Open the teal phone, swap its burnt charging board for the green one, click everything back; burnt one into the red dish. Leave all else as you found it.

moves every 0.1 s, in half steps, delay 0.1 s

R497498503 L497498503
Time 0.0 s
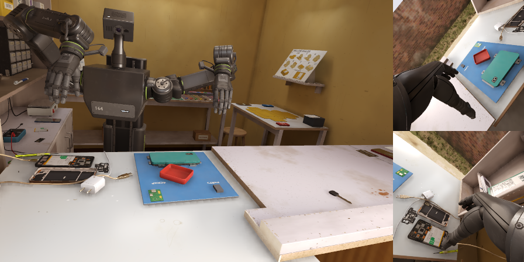C518 R413540421500600500502500400081t513490603i518589604m503590605r489590602l476588586e346494483 L520545462500600500498500600080t513510603i518411604m503410605r489410602l476412586e533522556

Lm500501500
Li498500500m500516499r500509501l500502501
Li497500500m500537488r500536496l502520506
Li496500500m501548468r502554473l505545497
Li497500500m502537463r502546457l506553474
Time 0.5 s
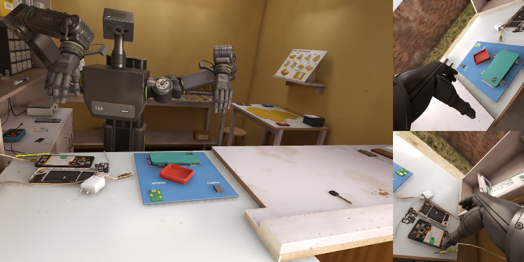C518 R413540421500600500502500400081t513490603i518589604m503590605r489590602l476588586e346494483 L520545462500600500498500600069t513510603i515411604m504446594r489444598l478432591e533522556

Li498500500m502518472r502523461l504535460
hold
Lm500502494l500500487
Lm500500496r500500498l501500498
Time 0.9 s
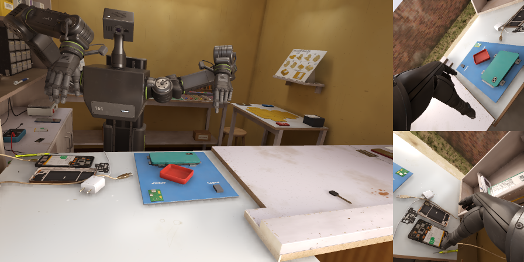C518 R413540421500600500502500400081t513490603i518589604m503590605r489590602l476588586e346494483 L520545462500600500498500600060t513511603i513411604m505464566r491467559l482467553e533522556

L498500501r500499497l500500498
L498504501499498503500m500499498r500499497l500500498
L500510500499496507500r500499497l500500498e509522496
L499520498499494513500l500500499e515538494
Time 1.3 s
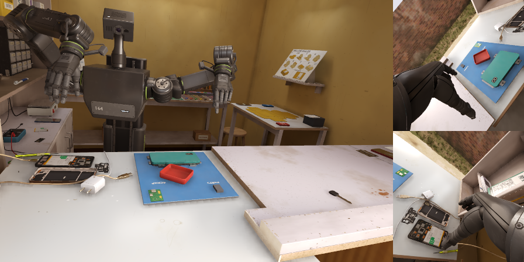C518 R413540421500600500502500400081t513490603i518589604m503590605r489590602l476588586e346494483 L520545462498600500497500600061t513511603i513411604m505463563r491466556l482468551e533523556

L498530494499494518500e519554490
R498500501 L490540487499494524500e522564480
L477544477498496527500e523572467
L460546467501498528500e523576451
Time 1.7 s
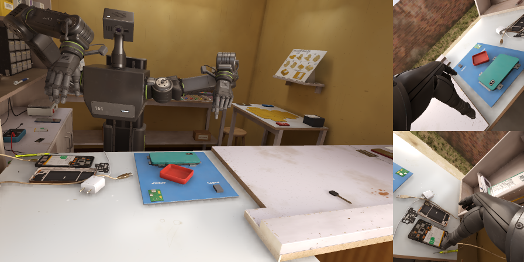C518 R413540421500600500502500400081t513490603i518589604m503590605r489590602l476588586e346494483 L519552460485599499493500600061t513511603i513411604m505463562r491466555l482468550e537532553

L443542457502502525500e520574435
L424536448503506523500e518564419
L406526442504508516500e508548406
L395512440504510509500e501530393
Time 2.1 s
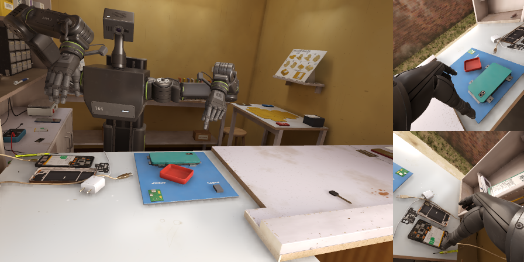C518 R413540421500600500502500400081t513490603i518589604m503590605r489590602l476588586e346494483 L508558451472596501496498600061t513511603i513411604m505463562r491466555l482468550e540544541

Re501500497 L390502444504512500500e494506392
L392490450503512492500e484484396
L397480457499510483500e478460401
L406472463499506477500e474440413
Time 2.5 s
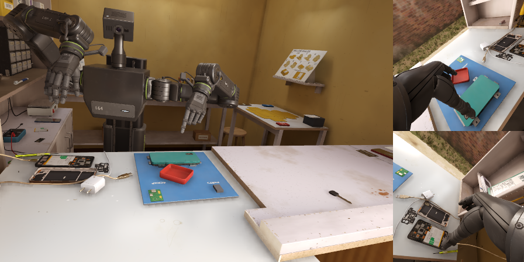C518 R413540421500600500502500400081t513490603i518589604m503590605r489590602l476588586e346494483 L490558442474596505502495600061t513511603i513411604m505463562r491466555l482468550e538543523

L425468471497500473500e471428430
L443466478495498472500e472428449
L460468487493496473500e472430464
L473472492494494474500e475438476
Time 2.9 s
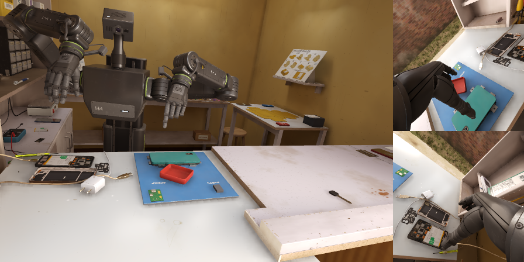C518 R413540421500600500502500400081t513490603i518589604m503590605r489590602l476588586e346494483 L480553437490599503501497600061t513511603i513411604m505463562r491466555l482468550e533531513

L484476494493494479500e479448485
L490482496496494484500e482460488
L495488498
hold
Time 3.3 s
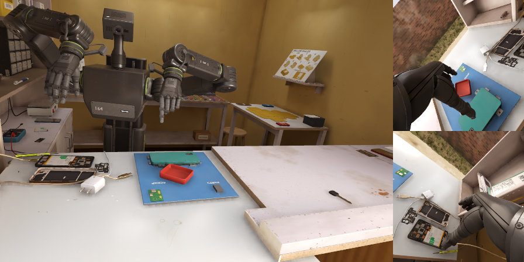C518 R413540421500600500502500400081t513490603i518589604m503590605r489590602l476588586e346494483 L478550436500600501498499600061t513511603i513411604m505463562r491466555l482468550e530524511

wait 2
L497498503
hold
L495496504
L493496505
hold
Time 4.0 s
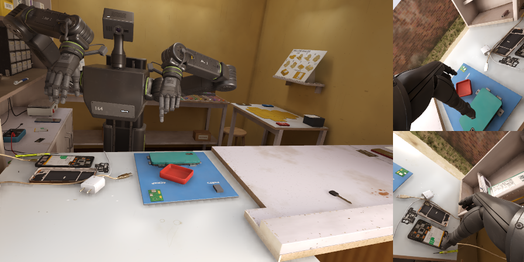C518 R413540421500600500502500400081t513490603i518589604m503590605r489590602l476588586e346494483 L478550436500600500498500600061t513511603i513411604m505463562r491466555l482468550e530523511

hold
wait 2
Rr500498500
Ri501500500m501500500r500479500l501492504
Ri502500500r501453487l503466504
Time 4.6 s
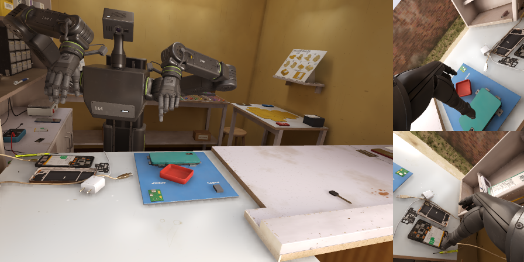C518 R413540421500600500502500400081t513490603i518589604m503590605r489590602l476588586e346494483 L477550436500600500498500600061t513511603i513411604m505463562r491466555l482468550e530523511

Rm502500500r502449465l506447487
Rr502465454l505455465
Rr501489467l503477462
Rr501498485l500496475
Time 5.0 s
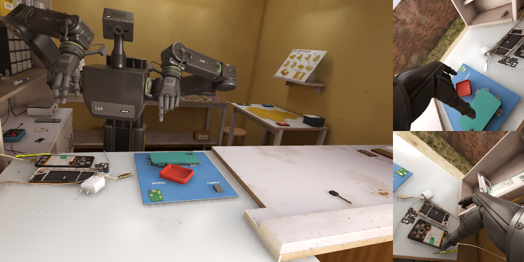C518 R413540421500600500502500400081t513490603i520589604m505590605r491534564l482533567e346494483 L477550436500600500498500600061t513511603i513411604m505463562r491466555l482468550e530523511

Rr500500496l500500493
Rl501500498 B500501500
Rr500500498l501500498 B500508503
Rr500500499 L499498503 B500519509
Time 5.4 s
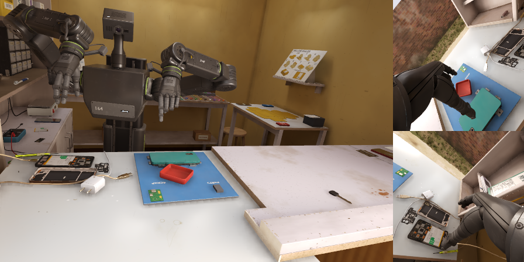C518 R413540421500600500502500400081t513489603i520589604m505590605r492534556l482532552e347494483 L478550436500600500498500600061t513511603i513411604m505463562r491466555l482468550e532523512

B500532514
B500543519
B500550522
B500553523
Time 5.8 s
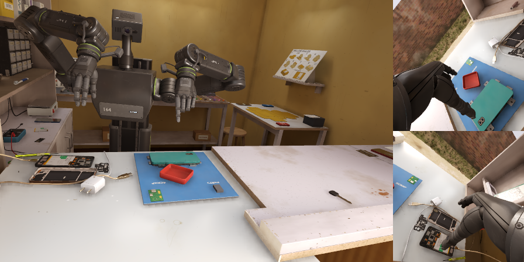C518 R434540422500600500507500400081t513489603i520589604m505590605r492534556l482533550e369494480 L498549440500600500493500600061t513511603i513411604m505463562r491466555l482468550e551524519

B501553523
B501550522
B500544519
B500534515
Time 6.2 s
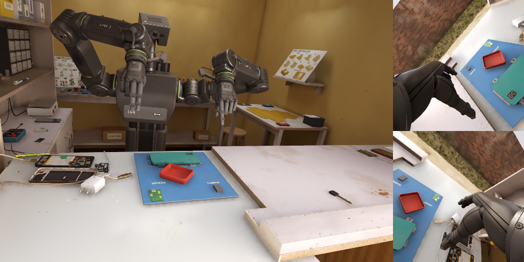C518 R467540424500600500514500401081t513489603i520589604m505590605r492534556l482533550e395494478 L529550447500600500486500599061t513511603i513411604m505463562r491466555l482468550e575523529

B500522510
B500510505
hold
hold
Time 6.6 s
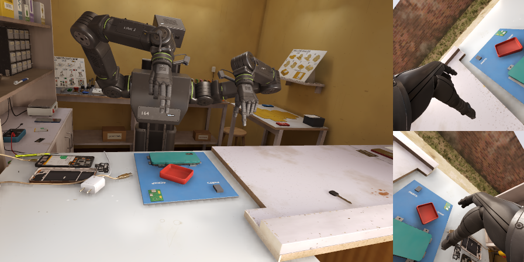C518 R478540426500600500516500401081t513489603i520589604m505590605r492534556l482533550e402494478 L540550451500600500484500599061t513511603i513411604m505463562r491466555l482468550e581523531

hold
hold
hold
hold
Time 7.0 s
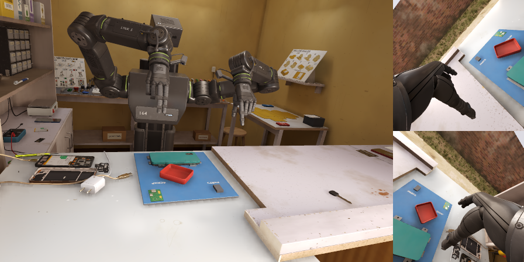C518 R477540426500600500516500401081t513489603i520589604m505590605r492534556l482533550e403494478 L540550450500600500484500599061t513511603i513411604m505463562r491466555l482468550e581523532

hold
hold
R505518513499496503500 L491506493500514500500t500495501i500505501e499498498
R515540524498490505500 L483518485500528500500t500491500i499510499e498496494
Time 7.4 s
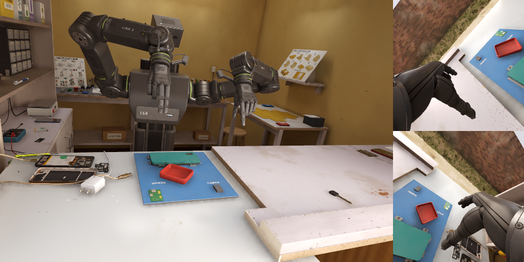C518 R477540426500600500516500401081t513489603i520589604m505590605r492534556l482533550e403494478 L539550450500600500484500599061t513511603i513411604m505463562r491466555l482468550e581523532

R527568539498488505500 L470536469500538500500t500489496i500511496e494498481
R533588547498488505500 L457552455500540500500t500487490i500512489
R534602551498488505500 L446566445498540501500t500494494i500504494
R533606551498490505500 L439572439498540501500t500496493i500503494
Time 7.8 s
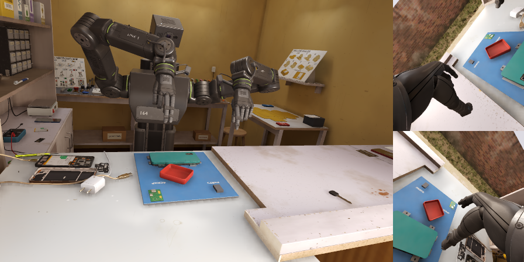C518 R481550431497600499522500402081t513489603i520589604m505590605r492534556l482533550e405495477 L536555446500600501502499600042t513498601i513425600m505463562r491466555l482468550e580523529

R532606550498490505500 L439578439498540501500t500496499i500503500
R528602547499490503500e540538470 L439582439498538501500t500486498i501514498m500500498r500500498l501499498
R522586536499490503500e531540470 L444582443498540501500t500496500i500503500m500501500r501500500l500500499
R513570525e525534477 L448582448498538501500t500489498i501510497m500500498r500500498l500500498
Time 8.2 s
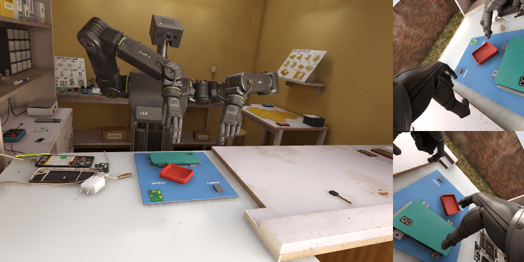C518 R488570440493600497528499404081t513489603i520589604m505590605r492534556l482533550e413501473 L525569434500600501527499596026t513488595i513434596m505463562r491466555l482467549e576526515

R505542513e516520487 L460572461498532501500t501485496i502514495m500500497r500500498l500500498
R501520508 L471558473498524501500t500504500i500496500m500500501r500500501l500500501
L484536487t500508498i499492498r500500502
Lt499515500i498485501r500500502
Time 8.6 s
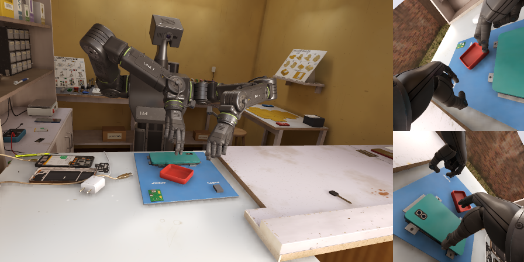C518 R489577442493600497530499405081t513489603i520589604m505590605r492534556l482533550e415503471 L519581427500600501544499590017t513481594i514440594m505464561r492466554l482467549e573530508

hold
hold
hold
hold
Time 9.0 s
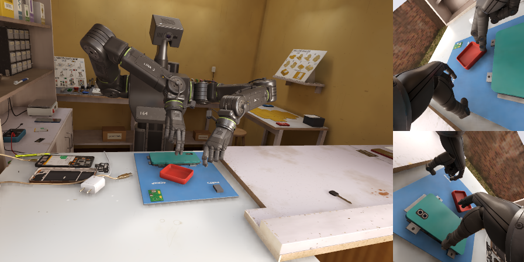C518 R489577442493600497530499405081t513489603i520589604m505590605r492534556l482533550e415503471 L519583427500600500545500589034t512493593i512429594m505464563r492466555l482467550e573531508

hold
R496498502
L501498502
hold
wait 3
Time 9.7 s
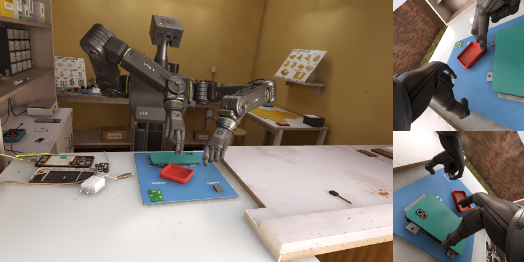C518 R489577442493600497530499405081t513489603i520589604m505590605r492534556l482533550e415503471 L519583427500600500545500589034t512493593i512429594m505464563r492466555l482467550e573531508

R496520506e500522485 L495514504
R497542508e502540473 L496528506
R497554508e505544472 L496534506
R499550503 L498532505
R499532503498498501500 L498528505
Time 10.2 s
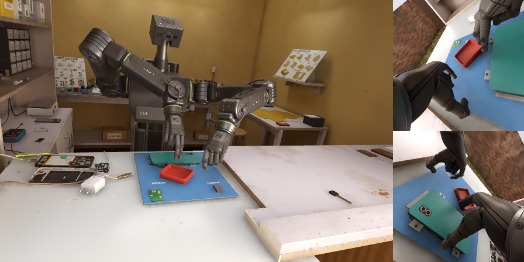C518 R489584443493600497530499405081t513489603i520589604m505590605r492534556l482533550e415509467 L519587427500600500545500589034t512493593i512429594m505464563r492466555l482467550e573533508

L498524505
R497504503 L497522503
L496520502
L496516502t501500500
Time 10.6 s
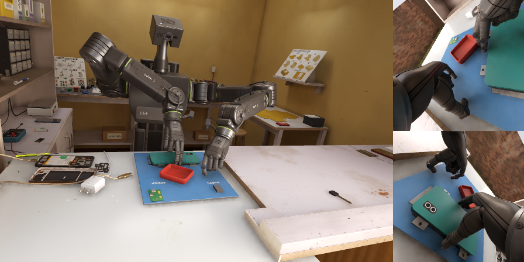C518 R489587443493600496531498405081t513489603i520589604m505590605r492534556l482533550e416510467 L519591428500600500545500589034t512493593i512429593m505464563r492466555l482467550e573534508

Lt502501500
hold
Lt503501501
Li501500502
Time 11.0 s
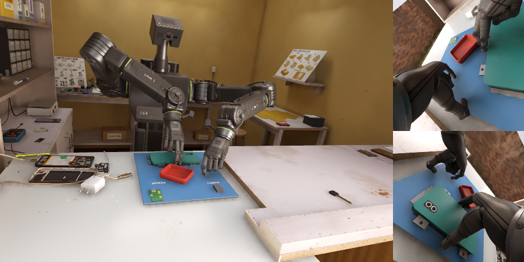C518 R489587443492600496531498405081t513489603i520589604m505590605r492534556l482533550e416510467 L519591427500600500545500589034t512493592i512429593m505464563r492466555l482467550e573534507

hold
R498500501
R500504500502502499500 Lt503500502
Li500499502
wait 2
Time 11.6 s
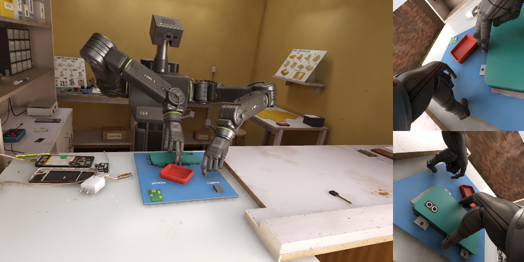C518 R489587443493600497530499405081t513489603i520589604m505590605r492534556l482533550e416510467 L519591427500600500545500589034t512493592i513429593m505464563r492466555l482467550e573534507

Rt500503501i500495501m500497500 Lt504500502
Rt500508501i500489501m500492500 Li501499502
Rt500512501i500486501m500488500
Rt500512500i500500501m500488500 Li500498503
Rt500511502i500494501m500495500l500500499 Li500498502
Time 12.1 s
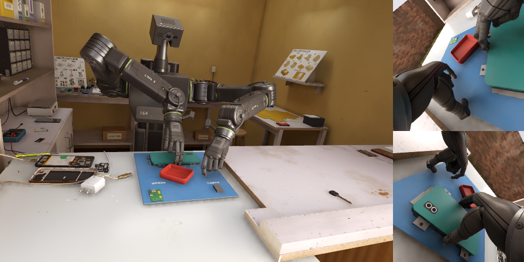C518 R489587443493600497530499405075t513496604i520584605m505583605r492534556l482533550e416510467 L519591427500600500545500589034t513493593i513429594m505464563r492466555l482467550e573534507

Rt501536500i499480502m500484500r500500498l500500498
Rt504558489i498464499m499471496 Lt504500501i500497502
Rt505564482i498463498m499467494r500500497l501500498
Rt506563480i498463497m499466493l501500498
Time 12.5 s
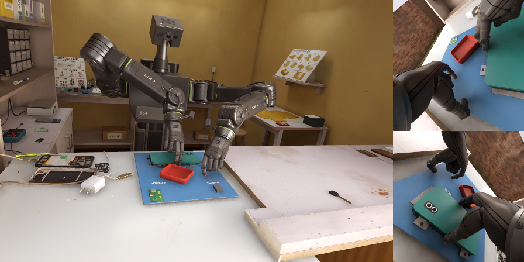C518 R489587443493600497530499405071t512499605i520583605m505583605r492534553l483533548e416510467 L519590427500600499545501589034t513493593i513429594m505464563r492466555l482467550e573534507

Rr500500498
Rr500500498l500500498 Li500497501
Ri498463497r500500498l500500498 Li500496501
Lt504500501
Rr500500498l500500498
R497498499 L496516502
hold
Rr500501498l500501499
hold
Li500496502
hold
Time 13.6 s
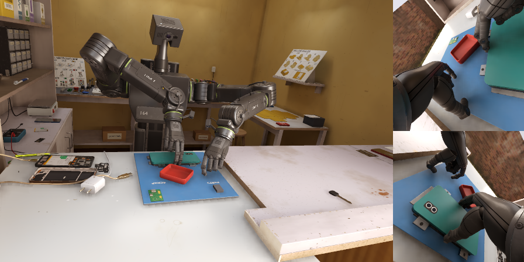C518 R489587443493600497530500405071t513499605i520582605m505583605r492534548l482534544e416510467 L519591427500600499545501589034t513493592i513429593m505464563r492466555l482467550e573534507

hold
hold
hold
R497500499
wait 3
R497498499497500499500
hold
R497496499 Li499495502
R497494499
R497492499
hold
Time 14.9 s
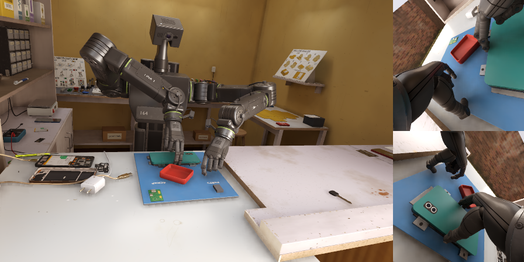C518 R489587443493600497531499405071t513498605i520582605m505582605r492534548l482534544e416510467 L519591427500600499546501589034t513493593i513429594m505464563r492466555l482467550e573534508

R497490499
hold
R497488499
hold
R498488501
R498496501
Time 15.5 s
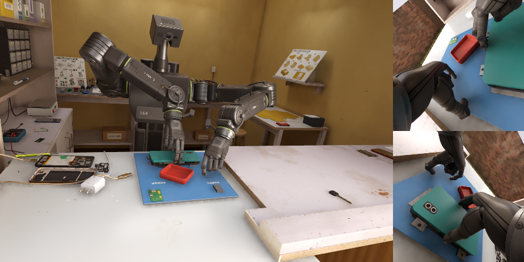C518 R489585443493600496530498405071t513498605i520582605m505582605r492534548l482534544e415509467 L519591428500600499546501589034t512493593i512429594m505464563r492466555l482467550e573534508

R499496498
R497496499 Li500494502
R497494499
R498492501
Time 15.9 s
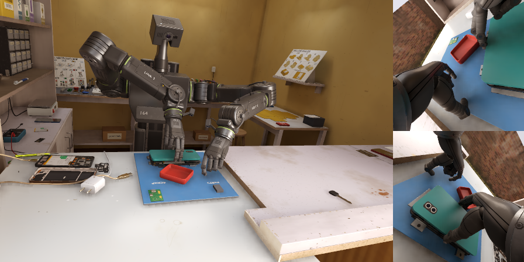C518 R489584443493600496530498405071t513498605i520582605m505582605r492534548l482534544e415509467 L519591428500600499546501589034t512493592i512429594m505464563r492466555l482467550e573534508

R498492501
hold
hold
hold
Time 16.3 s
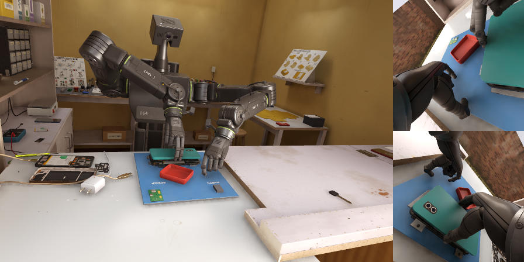C518 R489583443493600496530498405071t513498605i520582605m505582605r492534548l482534544e415509467 L519591428500600499546501589034t513493592i513429594m505464563r492466555l482467550e573534508

R482480494t505561483i497467498m500469495r500501499l500501499 L496508502
R463462490t503553489i498471499m500473496 L496496502
R432450479t503548492i498474500m500476497 L491478504501496497500t504501502
R406452472t502544494i499475500m500478498r499501499l500501500e402478515 L483460507501492497500
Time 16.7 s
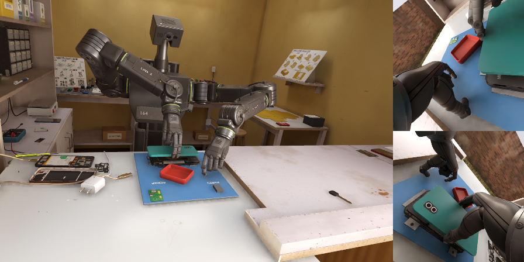C518 R484578441493600496530498405072t513498605i519582605m505582605r492535547l482535543e409507468 L519590427500600500545500589036t516493594i513425595m505464563r492466555l482467550e573534508

R385458470t502542495i499477500m500479498e389484519 L469448515499480498500t498500500i500500499
R376464470t502540497i499478501m500480499e382492524 L457446522500468500500t496500499i500504499
R376470468t502539497i499479501m500481499e381504526 L445454530500458500500i500505498
R375476466t501537497i498480501m500482499e383512532 L437464531500454500500t498500499
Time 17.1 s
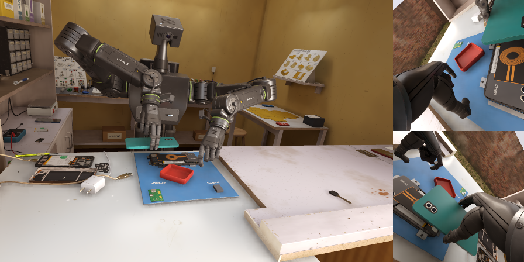C518 R465572435494600496531498405072t513497605i520582605m506582605r491536547l481535543e389504472 L513582430500600500531500595035t513493593i512427594m505464563r492466555l482467550e571528507

R374480464t501537498e387520535 L427474533500454500500
R374482464t501536498e391526539 L423482534500454500500
R372484465e396532542 L422490537500454500500
R375484466t502535498i499481501m500483499e402536546 L425498538500452500500
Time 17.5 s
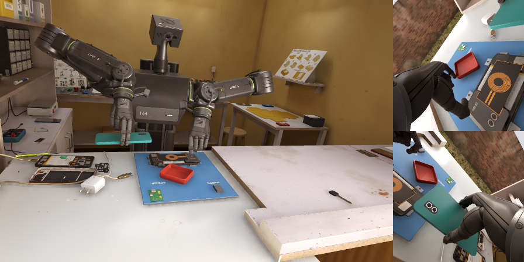C518 R444569429494600496531498405072t513497605i519582605m506582605r491536547l481535543e369508479 L500578436500600500504500600035t513493593i512428593m505464563r492466555l482467550e564521501

R378486467e407550541 L432506535498452501500e426458453
R385488468e416558538 L439512530498454501500e418452459
R400492473 L454522524500460500500e421452468
R422494479 L465526519500468500500e431462475
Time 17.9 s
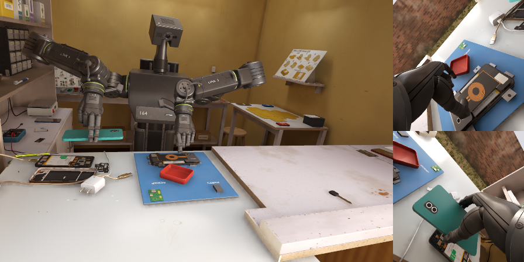C518 R424567423494600496531498405072t513498605i519582605m506582605r491536547l481535543e355517486 L490580441500600500478500598035t513493593i512428593m505464563r492466555l482467550e551514494

R453496487 L481520512500480500500e454476484
hold
L502504504
hold
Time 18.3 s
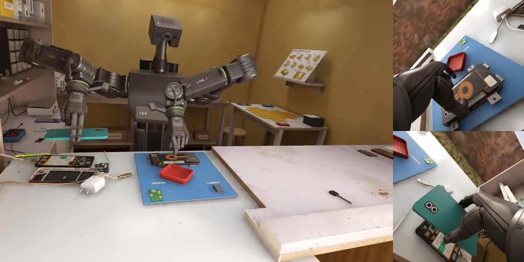C518 R418567421493600496531498405072t513498605i519582605m506582605r491536547l481535543e351519488 L487583442500600500469500595035t513493593i512428593m505464563r492466555l482467550e545511493

hold
hold
hold
R502498504
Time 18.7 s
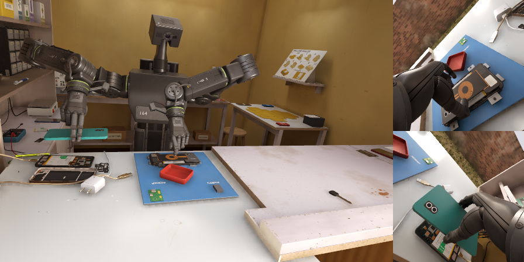C518 R418567421493600496530498405072t513498605i519582605m506582605r491536547l481535543e351519488 L487583442500600500470500595035t513493593i512428593m505464563r492466555l482467550e545511492

R504498505 L503500503
R504496505
L503500503
hold
R502498504
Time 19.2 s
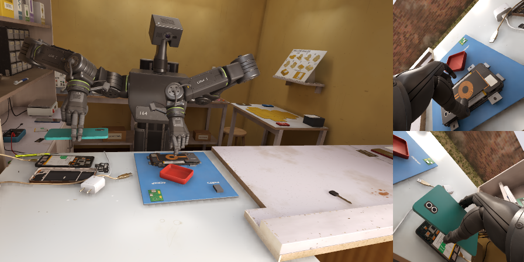C518 R418566421493600496530498405072t513498605i519582605m506582605r491536547l481535543e351519488 L487583442500600500470500595035t513493593i512428593m505464563r492466555l482467550e546511493

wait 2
L501512502e490494498
L501524502e481490495
L501530502e480494493
L501528502500498500500t500498499i500503498
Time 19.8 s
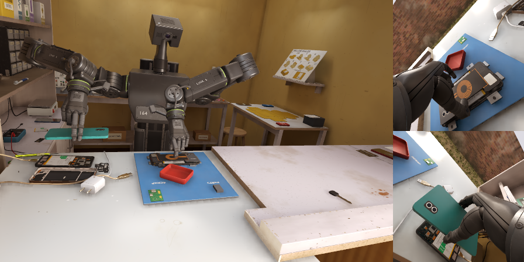C518 R418566421493600496530498405072t513498605i519582605m506582605r491536547l481535543e351519488 L487586442500600500470500595035t513493593i512428593m505464563r492466555l482467550e544510492

L501522502t500497499i500503500
L503514501t500494499i501506500m500500498r500500499l501500499
L503508501t500499499i500501500m500500499r500500501l501500500
Lt500497500i500503499r500500499l500500499
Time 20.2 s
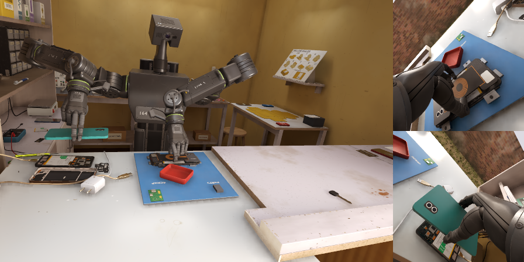C518 R418566421493600496530498405072t513498605i519582605m506582605r491536547l481535543e351519488 L487589442500600500469500595029t513490592i513432593m505464561r492466555l482467550e543511491

Lt500497500i500503499m500500498r500500498l500500498
hold
Lt501495499i501504499m500500497r500500498
Lr500500498l500499498
Lt501495499i501505499m500500498
Lt500494499r500499498
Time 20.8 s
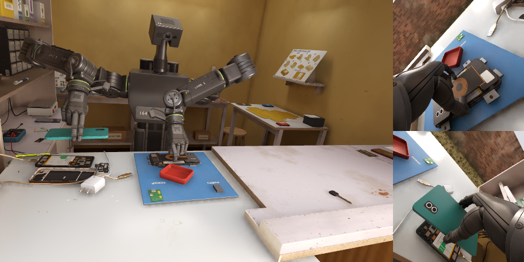C518 R418566421493600496530498405072t513498605i519582605m506582605r491536547l481535543e351519488 L487589442500600500469500595027t513489591i513434591m505463558r492466551l482466546e543511491

L501498502
L501496502
L501494502
Ri500482501m499483499 L503494501
hold
Lt500494498i500506498m500500499
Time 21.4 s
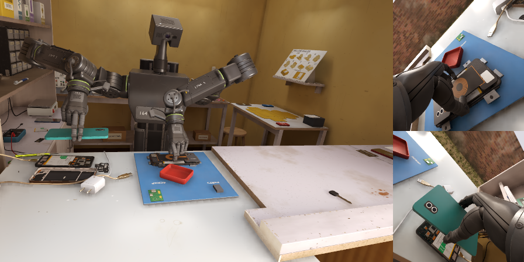C518 R418566421493600496530498405072t513498605i520582605m505582605r491536547l481535543e351519488 L487589442500600500469500595027t513488591i513434592m505463557r492465551l482466546e543510491

Lt500493498r500500499l500500499
L501496502t501492498i501508498m500499498r500499498
hold
Lt501490497i501509497m500500498l500499498
Li501510497m500500499l500499499
Lt500489497i501511497
Lt501488496m500500501l501500501
